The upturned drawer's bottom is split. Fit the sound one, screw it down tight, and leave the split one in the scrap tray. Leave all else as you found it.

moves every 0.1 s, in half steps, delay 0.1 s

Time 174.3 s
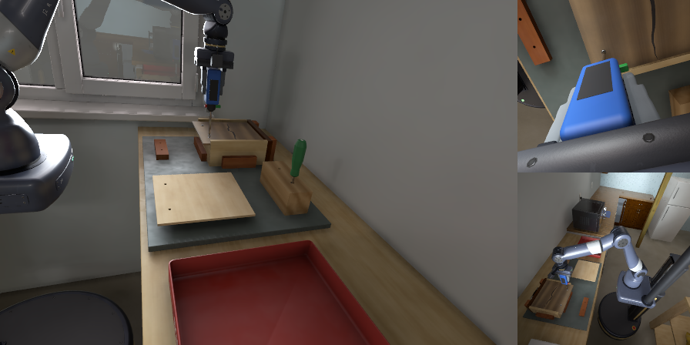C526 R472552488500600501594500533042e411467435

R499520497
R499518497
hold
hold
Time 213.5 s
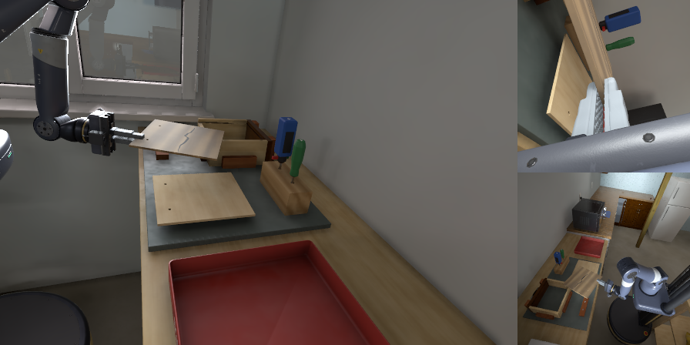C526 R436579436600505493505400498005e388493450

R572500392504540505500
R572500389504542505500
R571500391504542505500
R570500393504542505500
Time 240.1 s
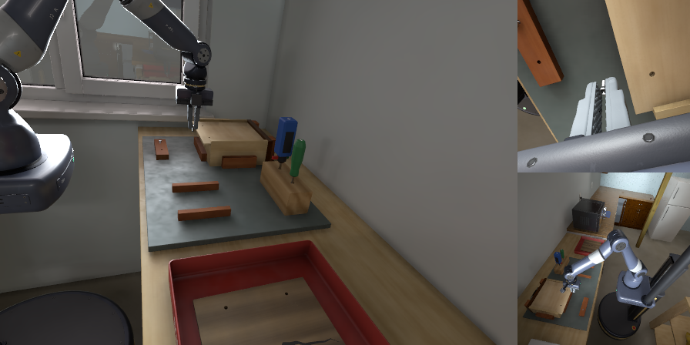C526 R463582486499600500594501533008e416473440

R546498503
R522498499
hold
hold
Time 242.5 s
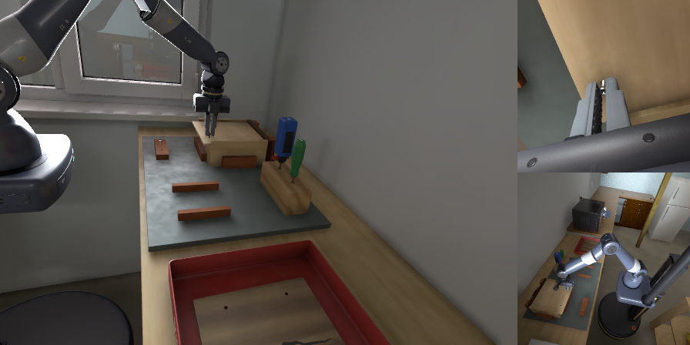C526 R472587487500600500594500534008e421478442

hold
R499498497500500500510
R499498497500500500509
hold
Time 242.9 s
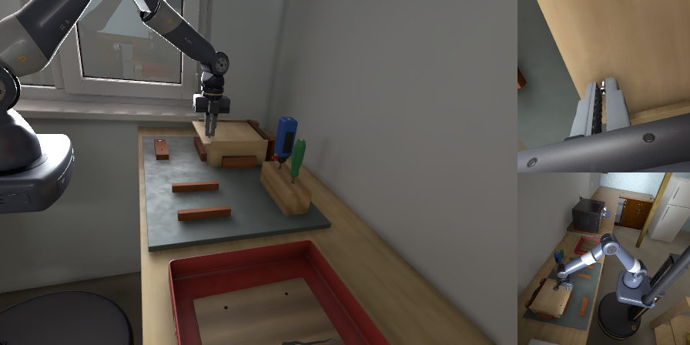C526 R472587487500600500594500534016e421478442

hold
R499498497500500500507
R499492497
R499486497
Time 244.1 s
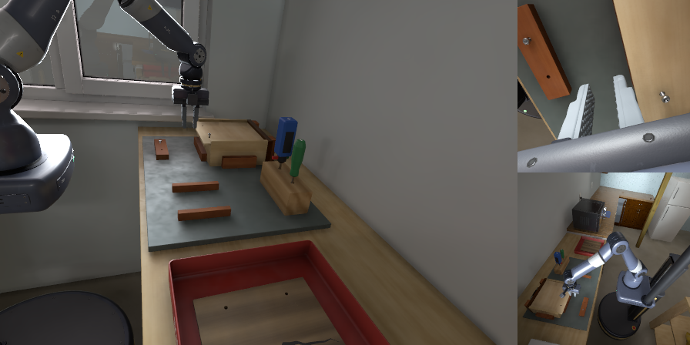C526 R449586493500600500594500534024e408471444

R409548517
R412548516
R429540512
R453528508
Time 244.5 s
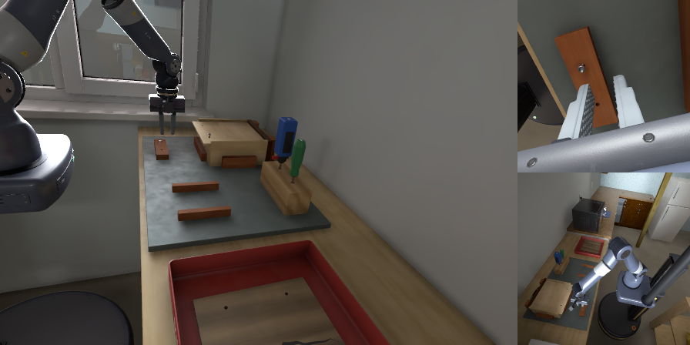C526 R431596497500600500594500534024e402472451

R475514503
hold
hold
hold
hold
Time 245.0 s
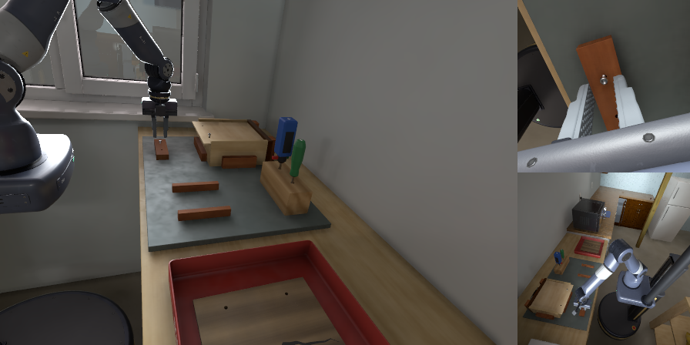C526 R427598497500600500594500534024e401473452

hold
R501500498
hold
R501498498
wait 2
R499504497
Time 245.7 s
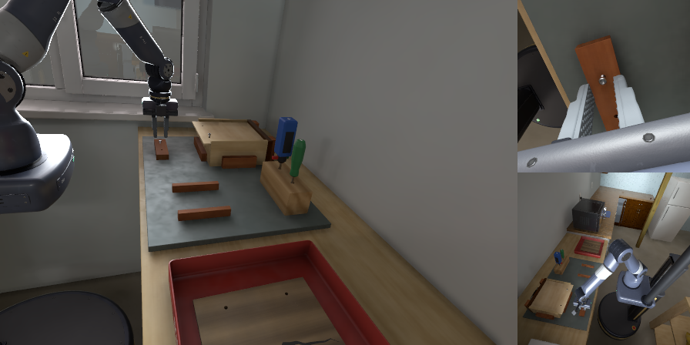C526 R428598497500600500594500534024e402473452

R499510497500500500496
R499518497
R499522497
R499520497
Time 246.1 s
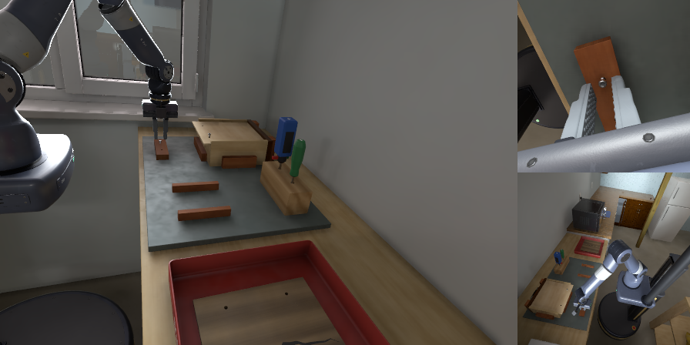C526 R428601497500600500594500534020e403475454

R499514497
hold
hold
R500498500500500500480
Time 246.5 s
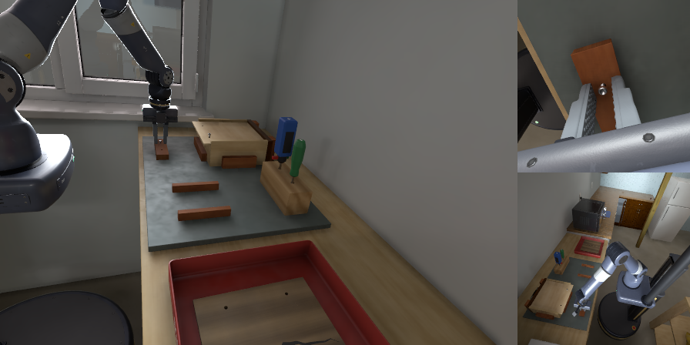C526 R428604497500600500594500534020e403476455

hold
R499500497
hold
hold
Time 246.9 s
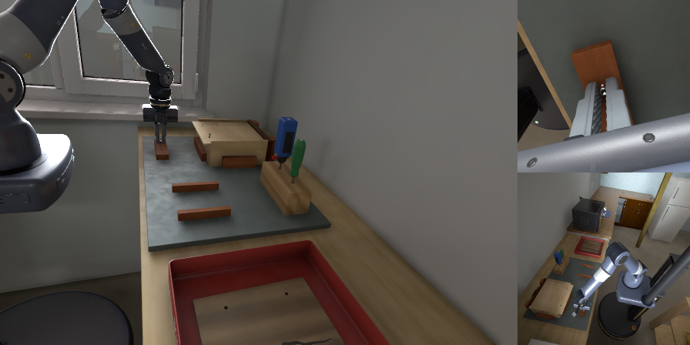C526 R428604497500600500594500534008e403476455

hold
R499494497
R499486497
R499478497
R503470499
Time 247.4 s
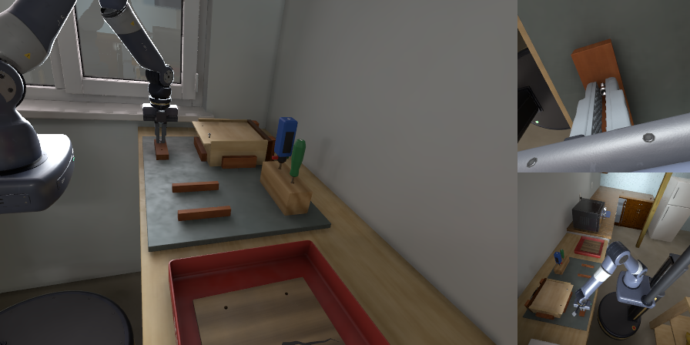C526 R428602497500600500594500534008e403475454

R516462508
R533454516
R551446525
R564440533
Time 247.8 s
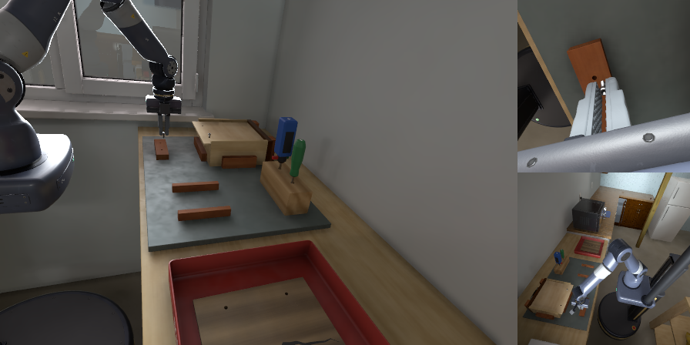C526 R433594500500600500594500534008e403473451

R573444538
R576452540
R579468540
R577484539
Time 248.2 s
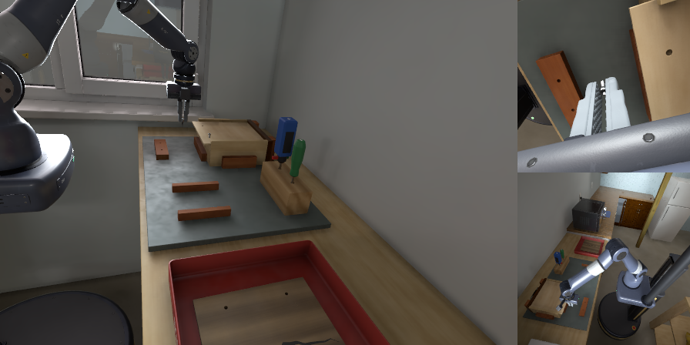C526 R449582509500600500594501534008e410478452

R561494531
R538498519
R519498507
hold
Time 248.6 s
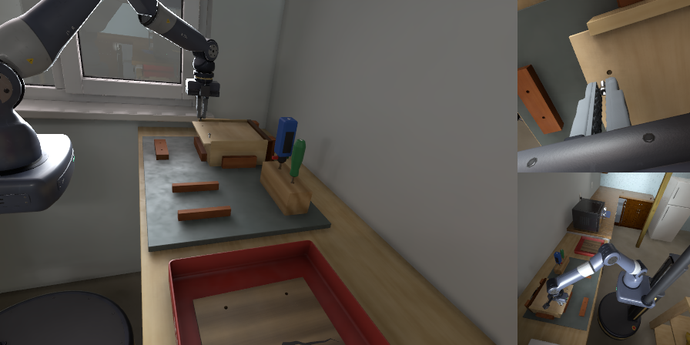C526 R461582515500600500594501534008e415484456

hold
hold
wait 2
R497498498
hold
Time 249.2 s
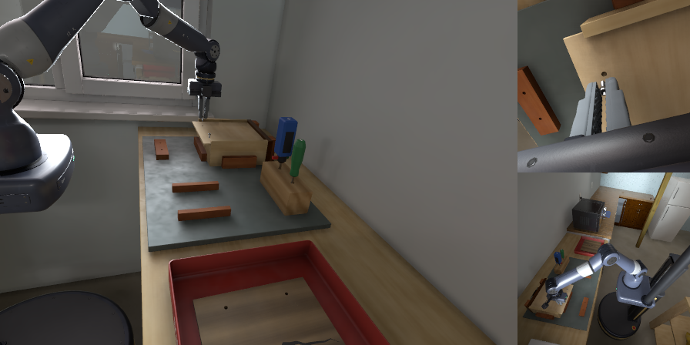C526 R461582515500600500594500534008e415484456

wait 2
R499500497
R500506500
R500510500
R500510500
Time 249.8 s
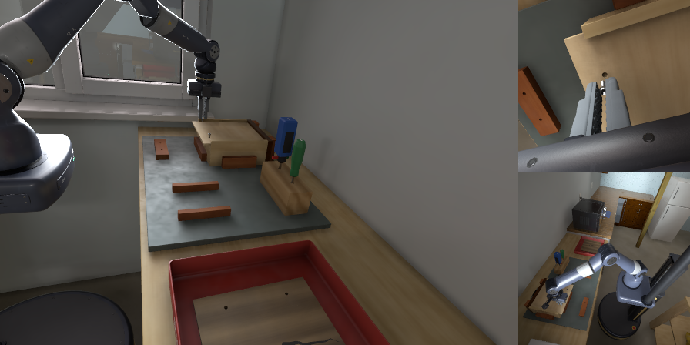C526 R461583516500600500594500534008e415485456

R501508498
R499508497
R499508497
R499508494
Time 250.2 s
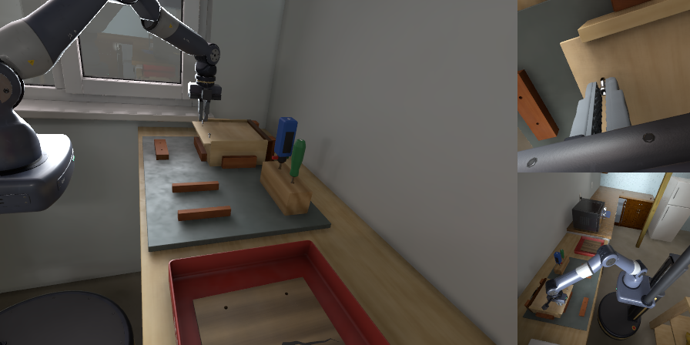C526 R462585516500600500594500534008e416486457

R500508496
R499508497
R498506499
hold
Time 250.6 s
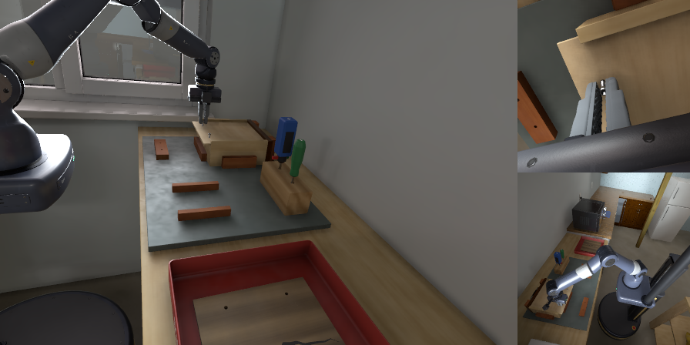C526 R462587515500600500594500534008e416487457

hold
R499498497501500498510
R499498497501500498509
hold
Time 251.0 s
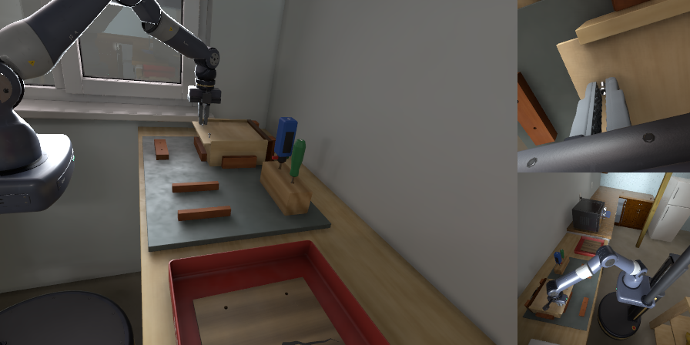C526 R462587515500600500594500534016e416487457

hold
R499498497502500501507
R499494497
R499488497500500500500
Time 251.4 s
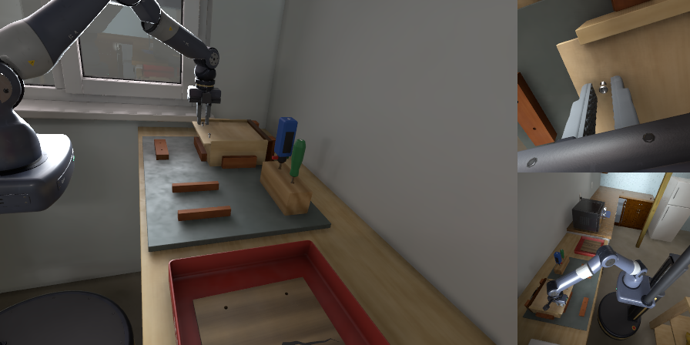C526 R462587515500600501594500534024e416487457

R500480496
R503470492500500500540
R517464480500500500540
R534460465501500498539
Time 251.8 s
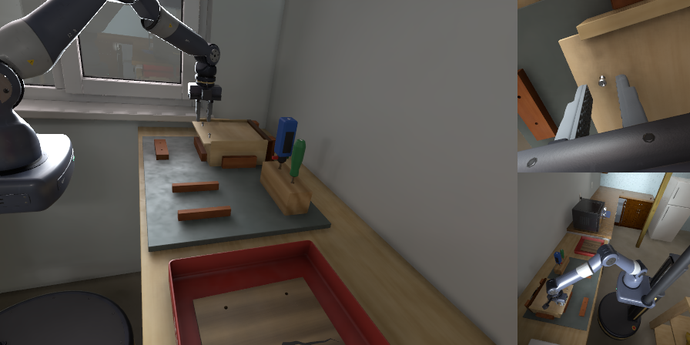C526 R463582514500600500594500534037e416484455

R551462449
R564462439502500497500
R573464432500500496500
R572462430500500496500
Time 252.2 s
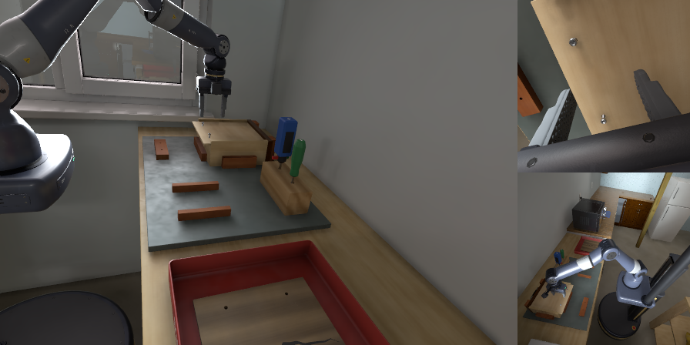C526 R475574503502600502594497534071e420480446

R572464430500500496500
R572462430500500496500
R572462430502500497500
R571464431502500497500
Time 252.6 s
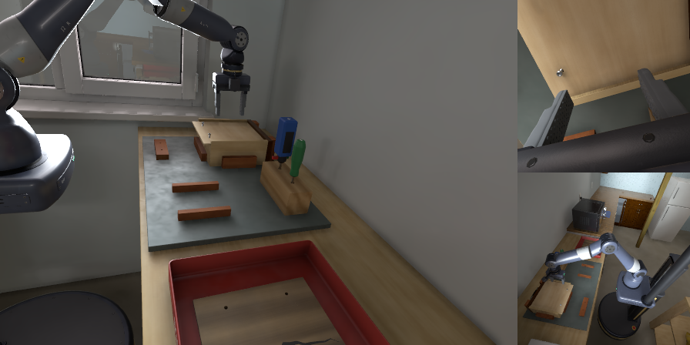C526 R491566488505600502594495534071e425479438

R572464430500500496500
R574464431500500496500
R571462431500500496500
R572462430501500494500
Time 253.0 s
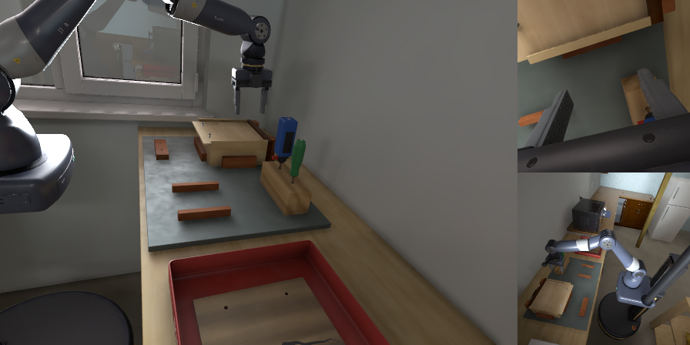C526 R508559473508600503594492534071e431481431

R567466434
R563468438502500497500
R549474453
R533480466
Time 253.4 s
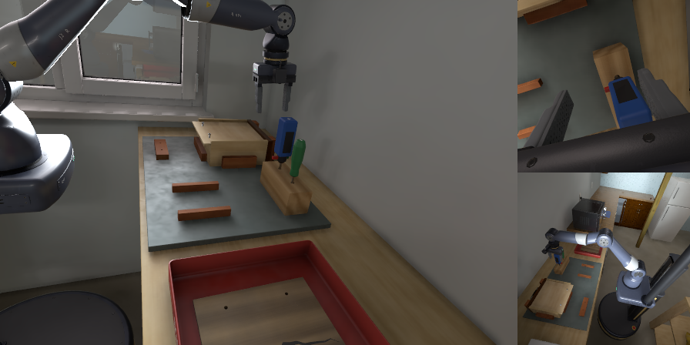C526 R522552459510599505594489534071e438485425

R516490482499500497500
hold
hold
hold
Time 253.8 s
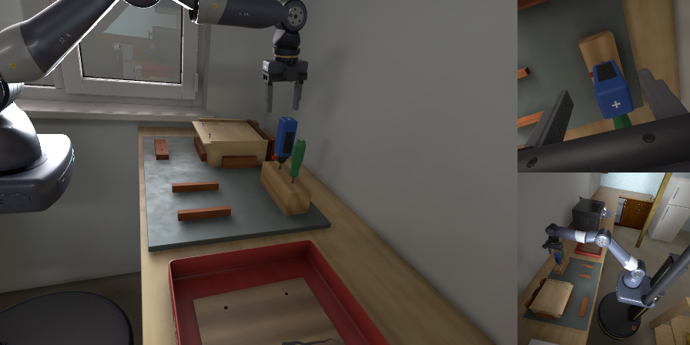C526 R526550455511599504593488534071e439486424

hold
R499500497500500500484
R501508494501500503500
R505518492500500504500
R511534483497500508500
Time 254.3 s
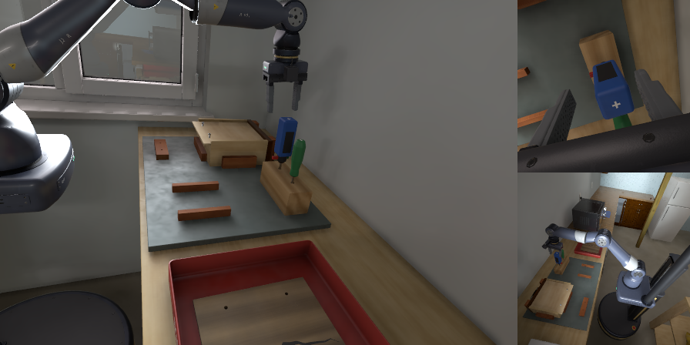C526 R526551455510599504594489534056e441489424

R512548477496500510500
R513560475499500509500
R512562477499500509500
R508556484
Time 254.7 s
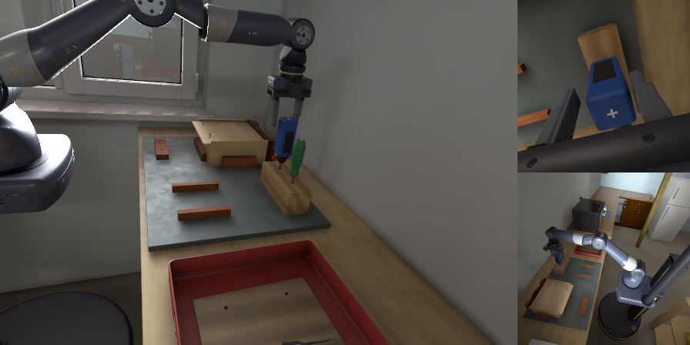C526 R529563450503600503594496534055e448498423

R504548490499500502500
R501532494
R500518496
R499508497
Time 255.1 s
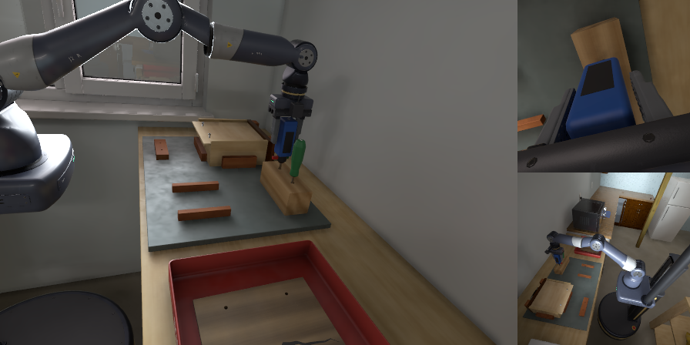C526 R530572449501600502594498534055e449501423

hold
hold
R498498499500500500460
R498498499500500500460
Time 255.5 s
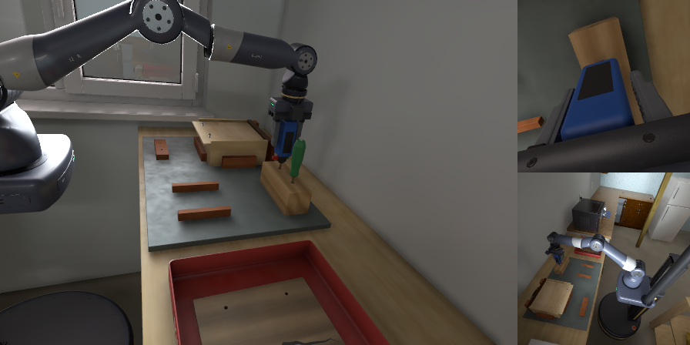C526 R530573449501600502594498534055e449502423

R498498499500500500460
R498498499500500500460
R498498499500500500490
R497498498500500500490
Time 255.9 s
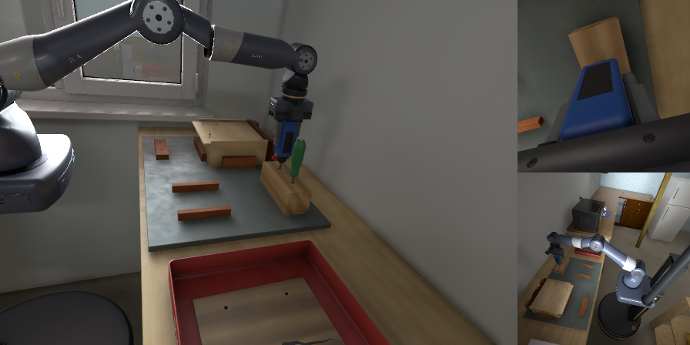C526 R531573449501600502594498534042e450502423

R497498498500500500490
hold
hold
R498488499
R498474499
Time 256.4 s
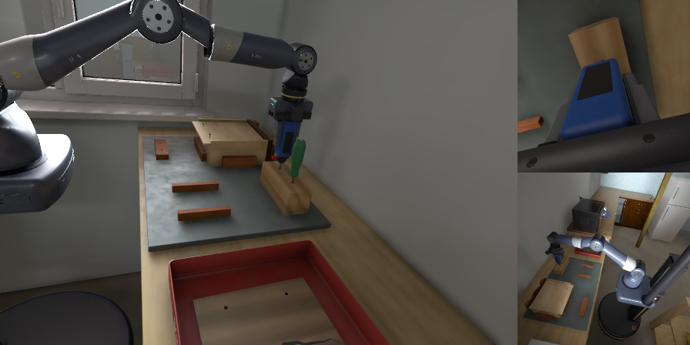C526 R531572449501600502594498534042e449502423

R497452498
R494434499499500497500
R492428497500500496500
R492430497500500496500
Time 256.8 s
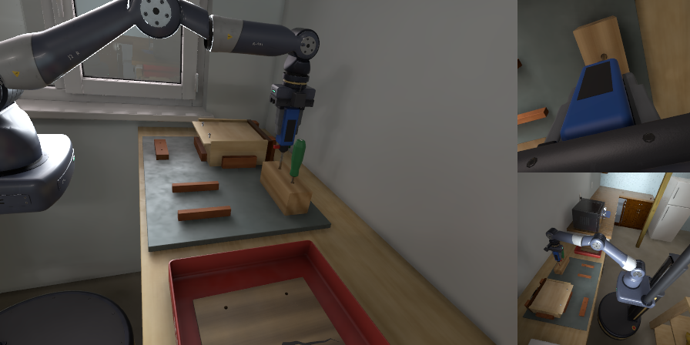C526 R530560449503600502594497534042e447497422

R488442500502500497500
R479454508
R461462521
R446470534
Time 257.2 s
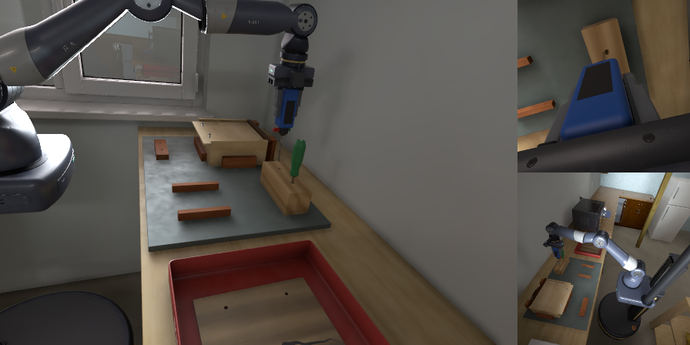C526 R525550451504600503594495534042e442489423

R429472545499500502500
R418474552
R414480555499500502500
R414486555500500504500
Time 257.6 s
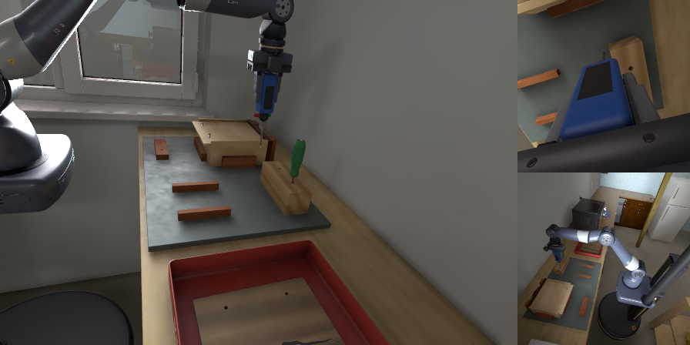C526 R508546463504600502594496534042e430477426

R411490555
R411494555
R411496555499500502500
R414498555498500503500
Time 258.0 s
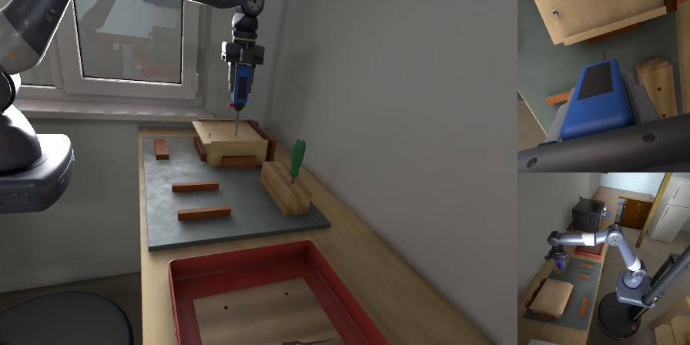C526 R489545476502600501594498534042e418469430

R419498551
R426498543501500503500
R445496532
R467496519
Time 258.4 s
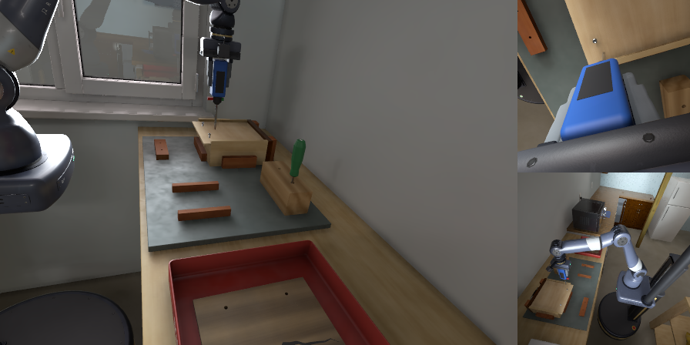C526 R474545486500600501594500534042e411466433

R483496508
hold
hold
hold
hold
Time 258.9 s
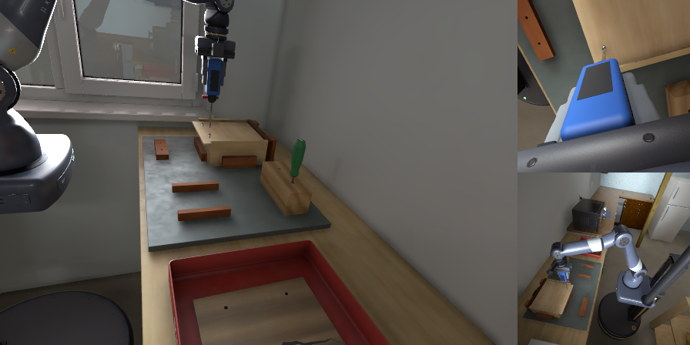C526 R472545487500600501594500534042e410466433

R499498497
R500510500
R500522500
R498526499
R498524499
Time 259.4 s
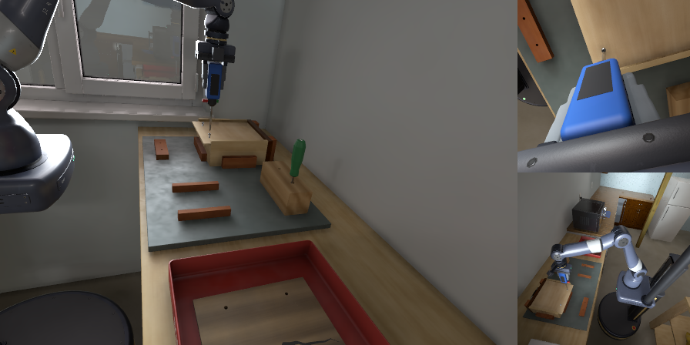C526 R472550488500600501594500534042e411467434

R499520497
R499518497
R499522497
hold
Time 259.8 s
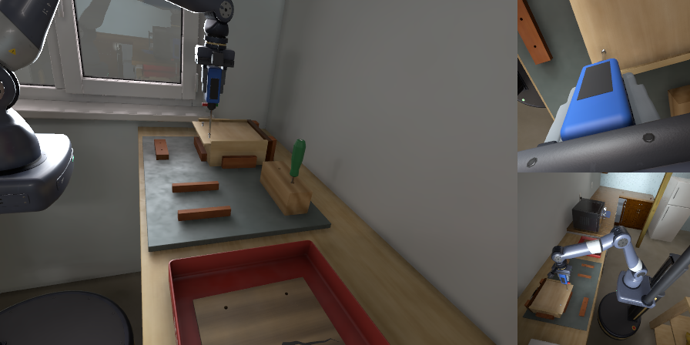C526 R472551488500600501594500534042e411467434

R501524498
R501526498
hold
hold
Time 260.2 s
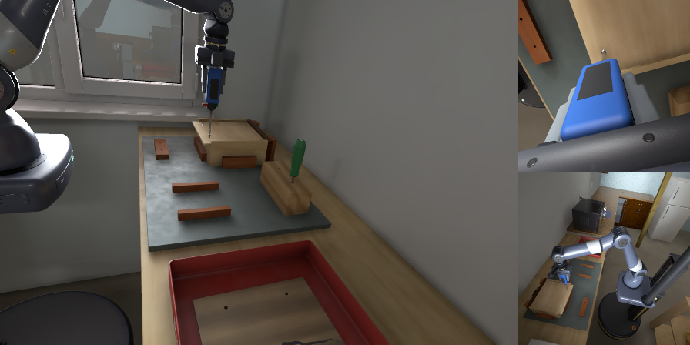C526 R472552488500600501594500534042e411467434

R501526498
hold
hold
R499524497
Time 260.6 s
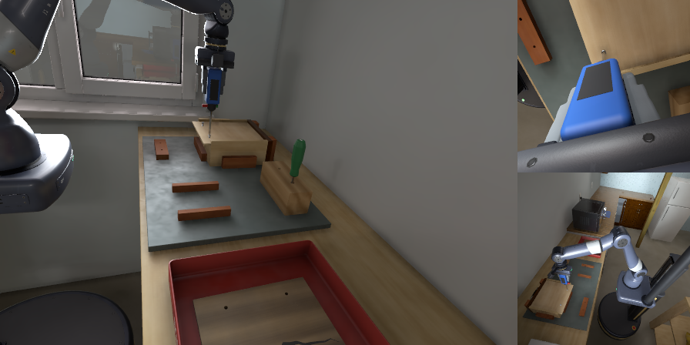C526 R472552488500600501594500534042e412468435

R499524497
R501524498
R501524498
R501524498
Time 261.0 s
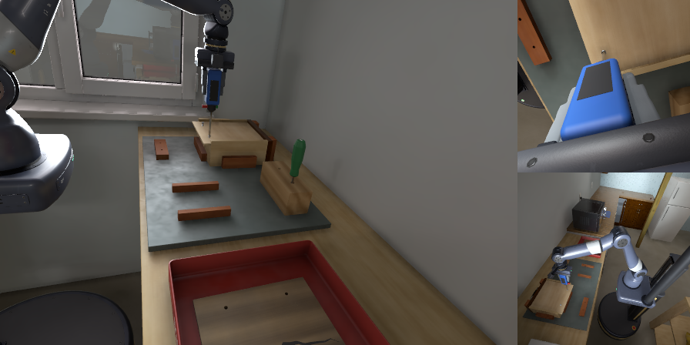C526 R472553488500600501594500534042e412468435

R498524499
R499524497
R501524498
hold
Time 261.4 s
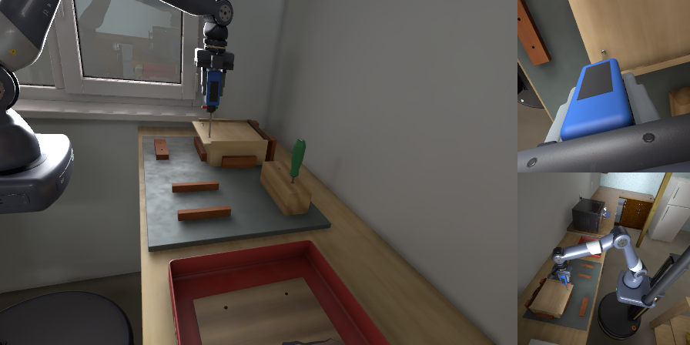C526 R472554488500600501594500534042e412468435

hold
R499522497
hold
R501524498
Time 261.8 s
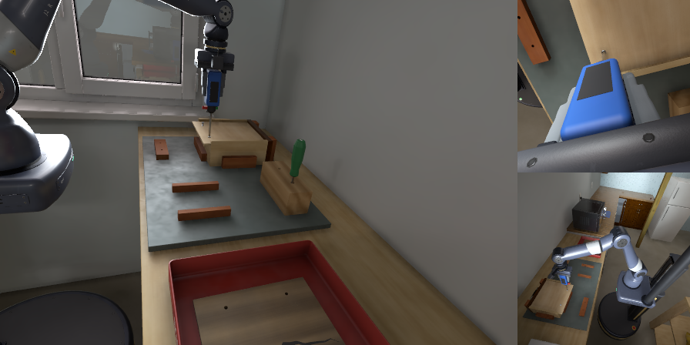C526 R472554488500600501593500536042e412468435

hold
hold
R501522498
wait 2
R501520498500504500500
R501518498500502500500
R499510497500500500500
R499498497500498500500
R498484499
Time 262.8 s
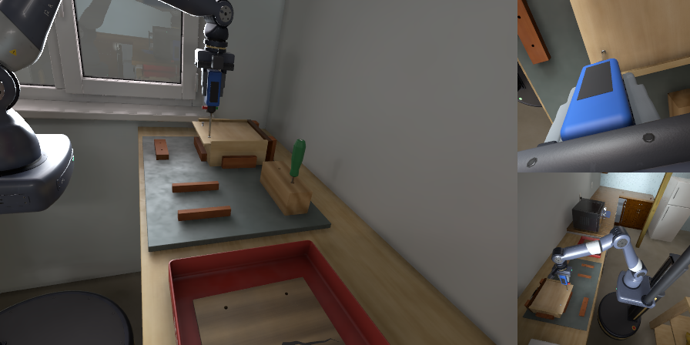C526 R472554488500600501593500537042e412468435

R497470501
R490464515
R483474534
R475482560500502500500
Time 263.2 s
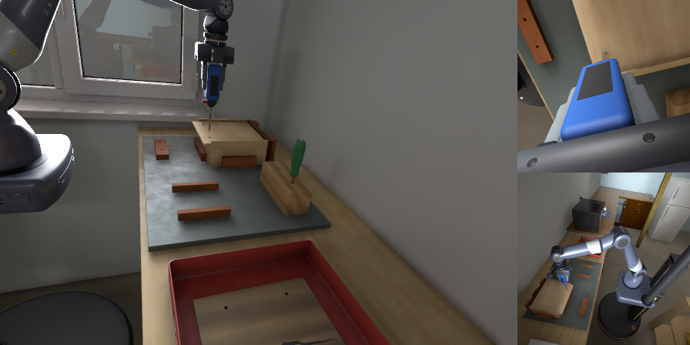C526 R470548492500600501593500537042e410468436

R468486577
R464488584500502500500
R465488579500504500500
R475490560
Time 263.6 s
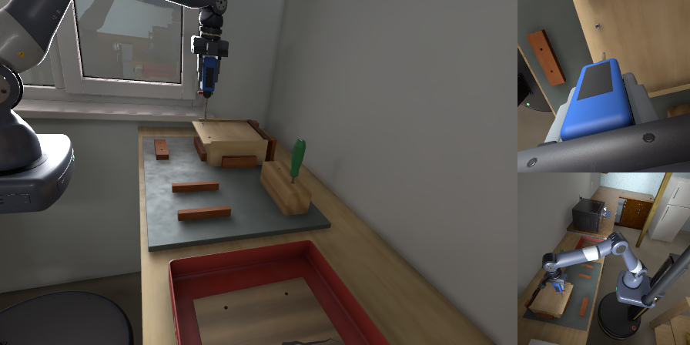C526 R464546510500600500594500534042e410473446

R484494537
R492496514
R496496502
hold
